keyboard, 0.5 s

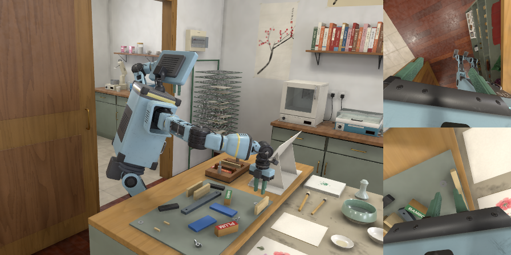R 356 654 1316, -1 100 0, 70 1 -71, 29. L -100 341 2288, 0 100 0, 33 0 -94, 110. Base. Camera 742, 1 26 97, 100 -4 0

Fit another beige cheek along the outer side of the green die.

R> d6 f12 s34 q6
